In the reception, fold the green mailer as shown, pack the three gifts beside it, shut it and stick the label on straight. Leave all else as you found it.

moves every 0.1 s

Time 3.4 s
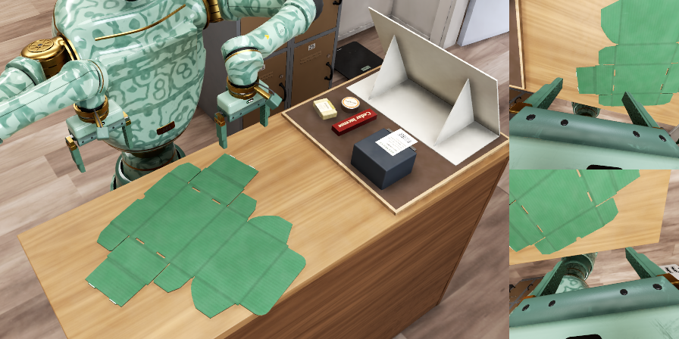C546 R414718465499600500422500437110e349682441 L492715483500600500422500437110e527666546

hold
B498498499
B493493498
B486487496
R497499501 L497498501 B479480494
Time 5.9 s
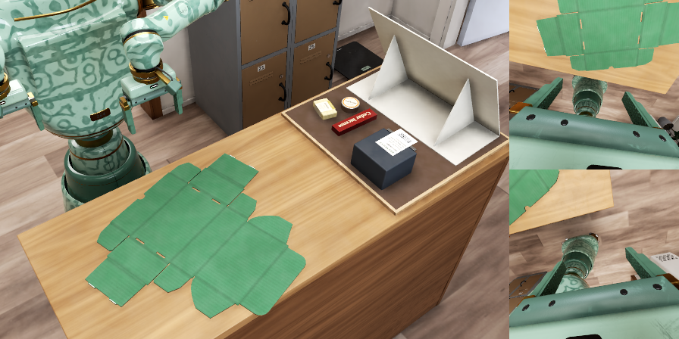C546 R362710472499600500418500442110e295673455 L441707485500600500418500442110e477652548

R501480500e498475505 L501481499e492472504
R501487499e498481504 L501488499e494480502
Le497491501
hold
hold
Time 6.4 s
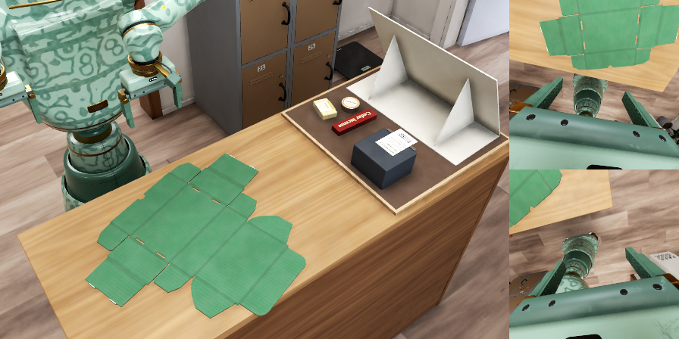C546 R362704472499600501418500442110e294666456 L441701484500600500418500442110e474644549

hold
hold
L509506501499499499500
R500500500500500500460 L521516501497497497491
R501500500500500500460 L536529501495494496500
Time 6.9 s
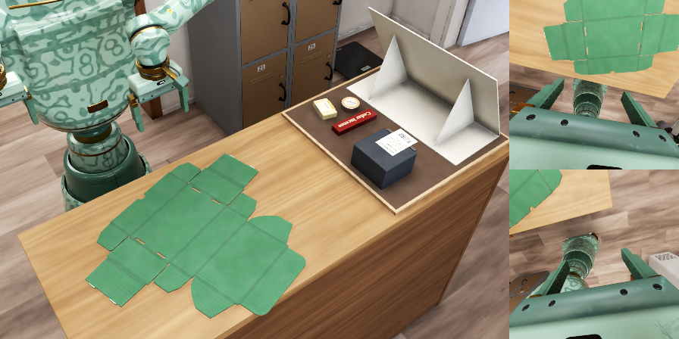C546 R362704472499600501418500442080e294666456 L447706484503600497420501440101e477645550

R500500501500500500460 L547538501494492495473
R500499501500500500460 L552542502493491493500
R500499500500500500460 L554543502493491493477
R500499500500500500460 L554543501493491493500
R500500501500500500460 L555544501492491493477
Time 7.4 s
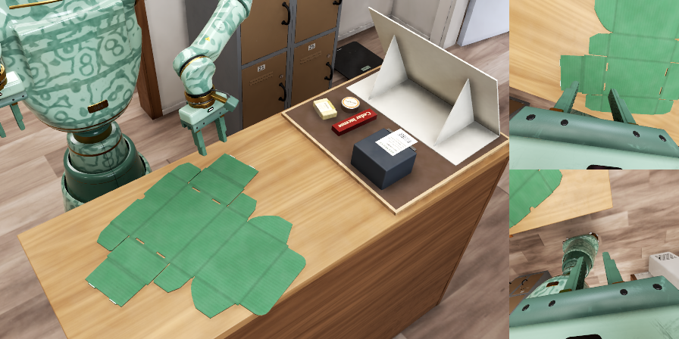C546 R362704472499600501418500442026e294666456 L476729485516598487432501427041e489659559

R500500501500500500468 L554543502492491493500
L551540502493492493468
L540531501495494494500
L526521501496496496500
L513510500
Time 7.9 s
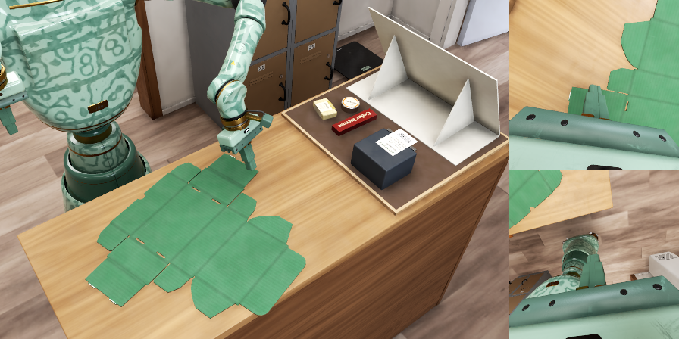C546 R362704472499600501418500442000e294666456 L497747486527594480440500420000e493672565

L504502500499499499500
L500499500
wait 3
R499499501
L499499500
hold
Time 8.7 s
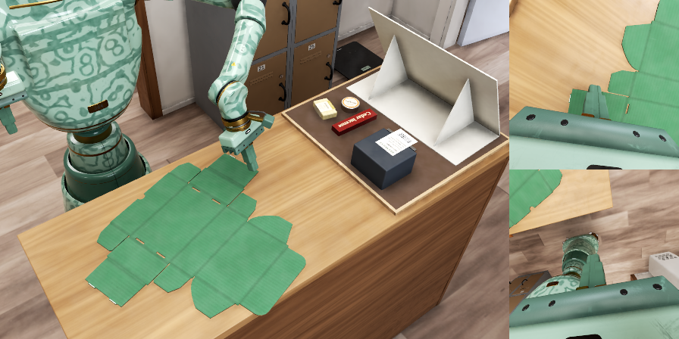C546 R362704472499600501418500442000e294666456 L497747485527594480441500419000e494672565

hold
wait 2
R501500502501501500500
R504501504503502499500
R507501507506503499500e503501498
R509502510509505498500e503499499
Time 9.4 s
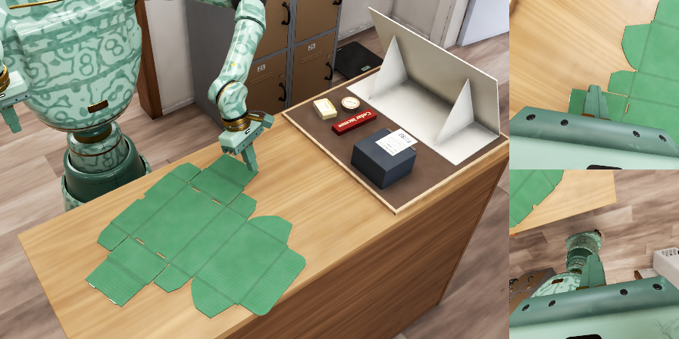C546 R364705474500600505417503445000e295666456 L497747485527594480441500419000e493672565

R512502513512507498500e503501498
R515501516515510498500e505504497
R518499519518512498500e506503497
R521497521521514497500e507506497
R525495522524517498500e506506497
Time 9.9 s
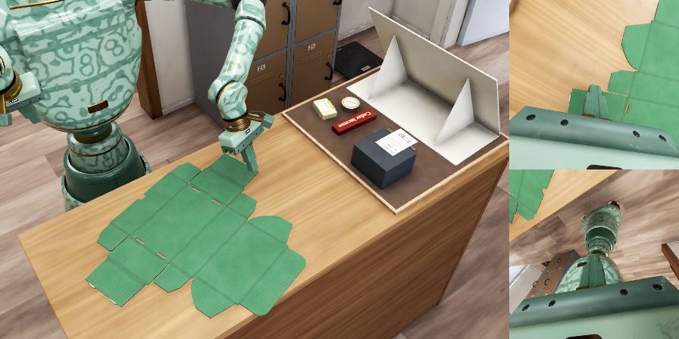C546 R374705484509592537407522470000e299668454 L497747485527594480441500419000e494673565

R530491523527520499500e509508496
R534485523530523501500e510507496 L500498500
R537481519534526503500e511510496
R542476513537529505500e510509497
R546472506540531508500e510511497
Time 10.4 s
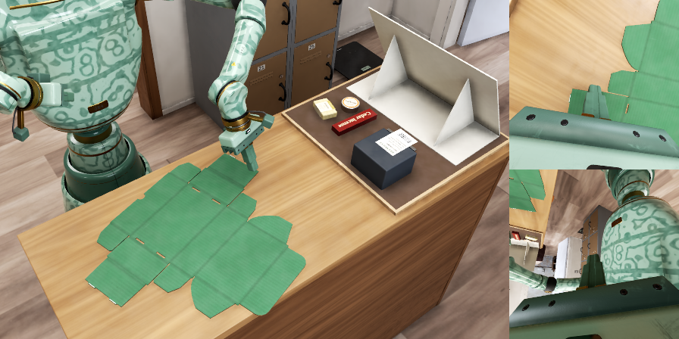C546 R395695493532558575405515529000e304672452 L497746485527594480441500419000e494672565

R550469496543533511500e512512497
R553470484546534514500e512513497
R555473470550535516500e513514497
R555479456552535518500e511514498
R553488444554534520500e512515499
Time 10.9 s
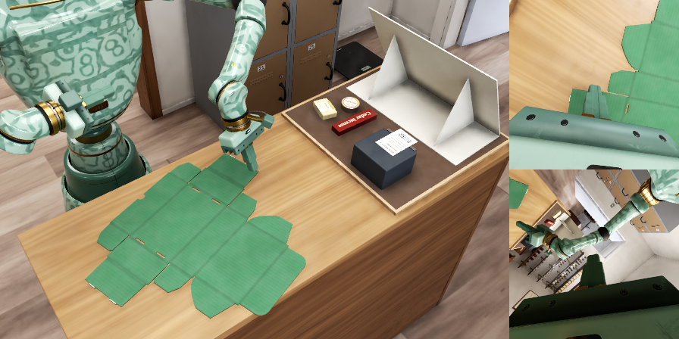C546 R424682478572506569445444562000e312678451 L497746485527594480441500419000e494672565

R549499434555533521500e513515499
R546510423556534521500e514514499
R544518416555535520500e518510499
R540527414554536520500
R530536418553535518500
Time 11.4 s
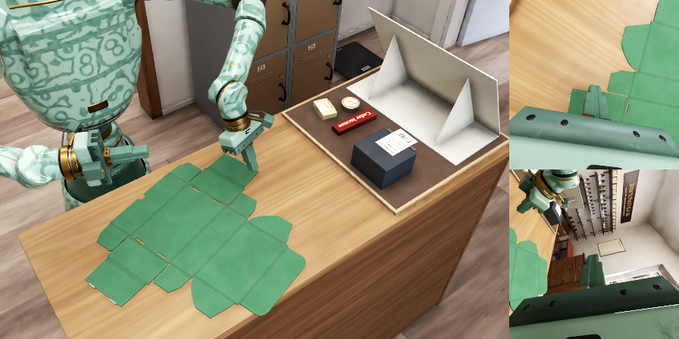C546 R447691436600498509499400491000e322683450 L497746485527594480441500419000e493672565

R519544425552535516500
R509550434549534514500
R501554445547532513500
R494555457544531512500
R489552468540530511500
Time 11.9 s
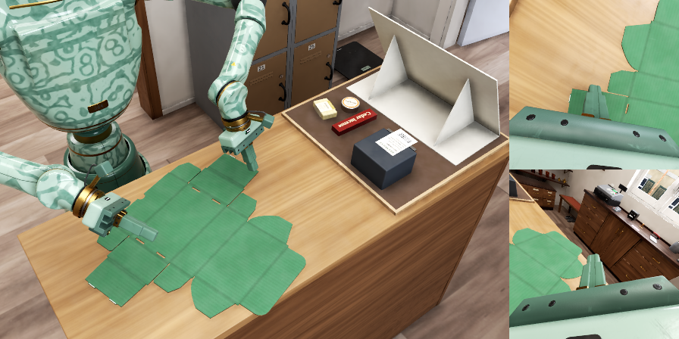C546 R449719406587535464489443418000e335684451 L497747485527594480441500419000e493672565

R486549478536528510500
R484544486532526509500
R484539493528524508500
R485533498524521507500
R487526501520517506500e513499503
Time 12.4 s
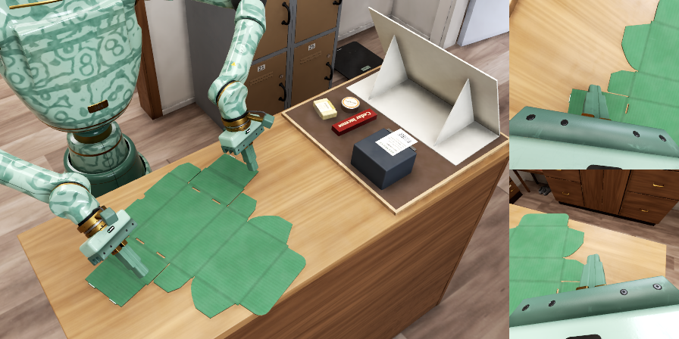C546 R441741401561567459455487412000e343688453 L497747485527594480441500419000e493672565

R490520504517514505500e511497503
R491515504513511504500
R493511504509508503500
R496506502505505502500
R498502502502502501500
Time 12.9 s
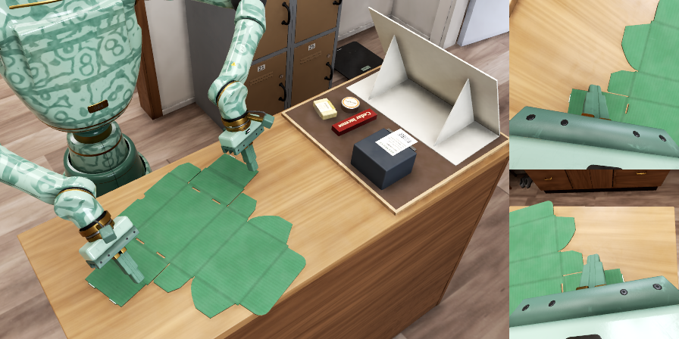C546 R438747402551578463441500419000e347687454 L497747485527594480441500419000e493672565

hold
hold
R500511499499500499500 L501511500
R500523497498500497500 L502523499
R500531497497499497500 L502530498
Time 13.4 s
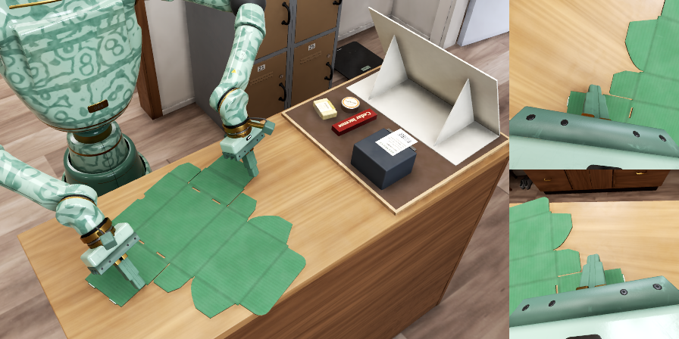C546 R438754401553576462441500419000e347691455 L498753485527594480441500419000e493675564

R500530497498499497500 L502529499
R499522499 L501522500
R499513501 L499513501
R499506501 L499505501
hold
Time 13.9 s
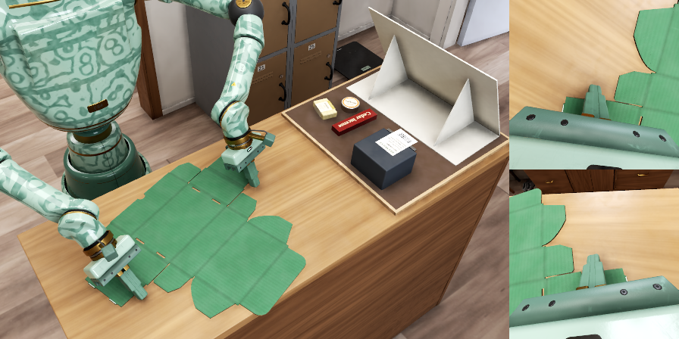C546 R437762401555574461442500419000e349697457 L499761484528594479441500419000e492681562

hold
R495503504500501501500 L498502502500501500500
R489503511500503501500 L495501505500502500500
R481503518500504501500 L492500509501504501500
R475503524501505501500 L489499511501505501500
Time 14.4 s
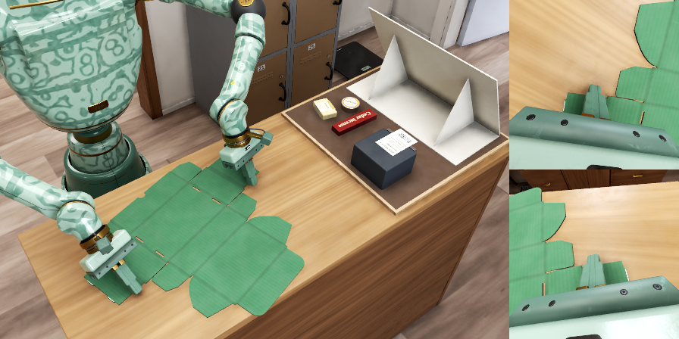C546 R434762404554573458439499421000e342696454 L497761486527594478438500421000e493681564

R472504527502505501500 L489498512500505500500
R473505526501506501500 L489497511500506500500
R473506526501506502500 L490498510500506500500
R472506527502506502500 L490499510500506500500
R471506528503506502500 L490500510500505500500
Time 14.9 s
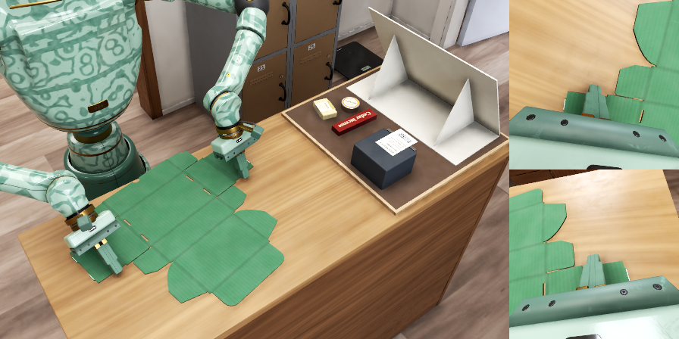C546 R420762418549572452430500428000e326698453 L491760492524594475429500429000e495680570

R472507527502506502500 L489500510500505500500
R472508527502506503500 L490499510500506500500
R471509528503506503500 L490499510500506500500
R470509528504506503500 L489499510500506500500
R469509529504506503500 L489500511500506500500
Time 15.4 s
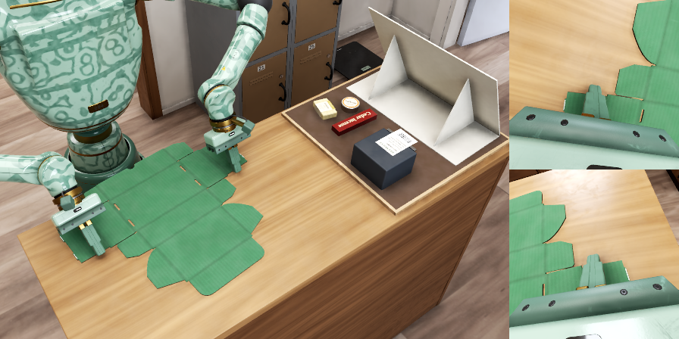C546 R407762431545572446423500436000e315701455 L486761497522594473422500437000e497680574

R471509528504505503500 L490500510500505500500
R475509523503505503500 L492500508501504500500
R481509517 L494500505501503500500
R488508511 L496501502
R493507506 L498501501
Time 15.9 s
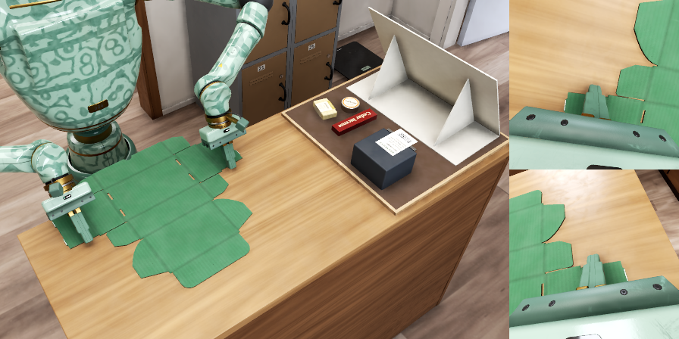C546 R400762438542572444420500440000e308703456 L483761501520594472419500442000e498680577

hold
R495507503503501502500
hold
hold
R497499502 L500491498
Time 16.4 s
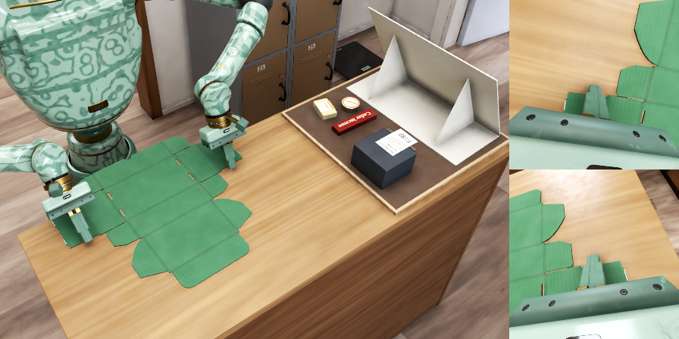C546 R400762438541572445420500441000e308703456 L483761501520594472419500442000e498680577

R500492499504500501500 L496484497500500501500
R510485493511497495500 L476485499501500501500
R520484488518495489516 L454493504503499502520
R526486485523493485500 L440498505503499502500
R527489485524493484527 L436501506503499502533
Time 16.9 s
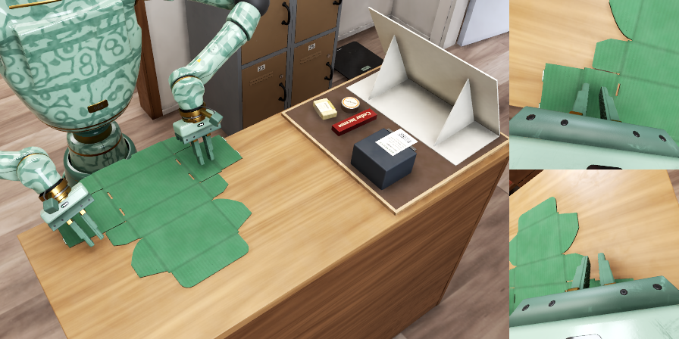C546 R408756433556577470426530439030e307697455 L462756501518595475419500441034e496677570

R527489486524493483500 L434502507504499503500e480496459
R527488485524493483516 L433502508504499503522
R527488484524494483500e519518502 L435501507504500503500
R527488483524494482517e527531506 L438501506504500503521
R526491485524493483500e538531508 L452501505503499503500
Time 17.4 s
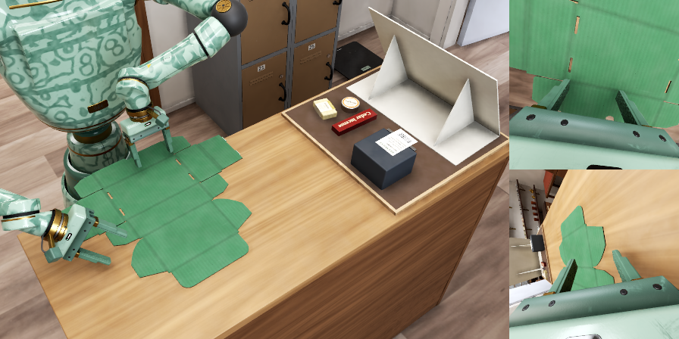C546 R423751424579561510449574456066e316702455 L428757505514597482420501440085e482676547

R525491485522493483517 L468501504501499502508
R519498486518495486500 L485501502
R511503485513497490500
R505505490509498494500
R502504497504499497500
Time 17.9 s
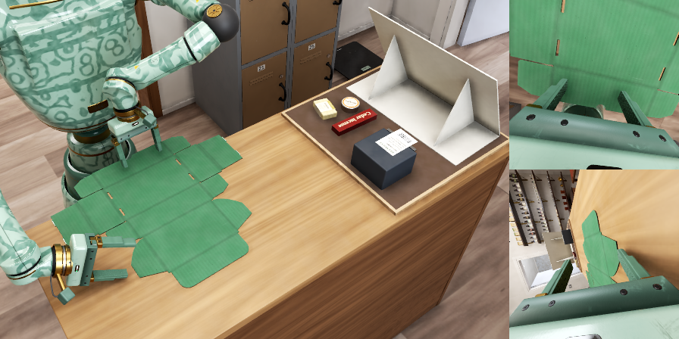C546 R430751418587539531468591475083e344708459 L422758505513598483420500439093e477676542

hold
hold
hold
hold
hold
R500500499
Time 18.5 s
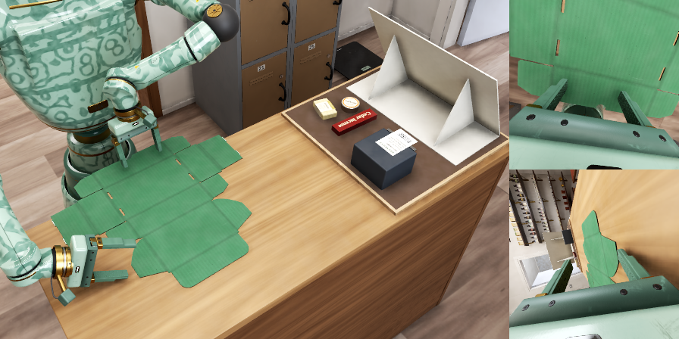C546 R430751418587539531468591475083e346708460 L422758505513598483420500439093e477676542

hold
R500500500
hold
hold
L500503501
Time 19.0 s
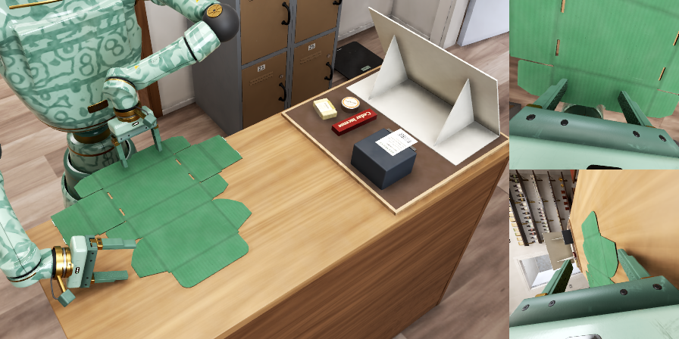C546 R430751418587539531468591475083e347707460 L422758505513598483420500439093e477676542

L500507501
L500509501
L500509500
L500509500
R500499501 L500508501500501500500
